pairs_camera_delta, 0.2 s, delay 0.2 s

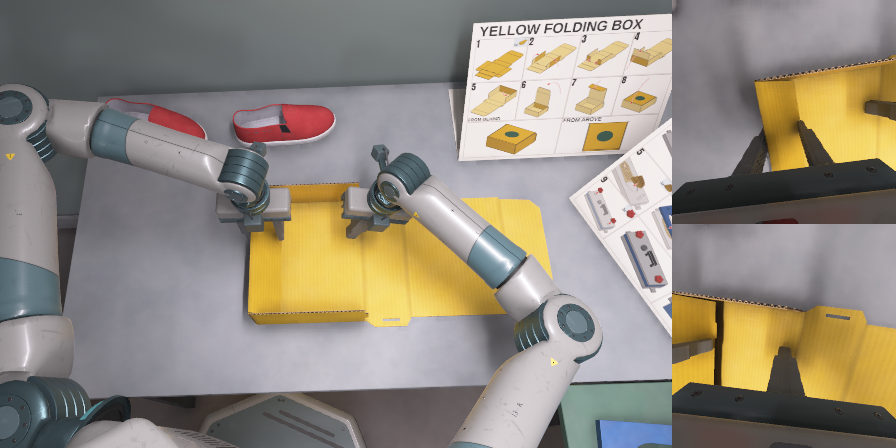R 34 16 1142, -31 35 89, 95 9 29, 0. L -143 20 1112, 2 38 93, 100 -3 -1, 50. Base. Camera 1080, -3 -38 -93

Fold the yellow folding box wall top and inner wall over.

R: position x=-1 y=+5 z=+5 rotation rx=-0.2 ry=+0.0 rz=+0.0 grip=+1 | L: position x=-16 y=+3 z=+7 grip=-32 | base forward=+0 left=+0 turn_left=+0.0
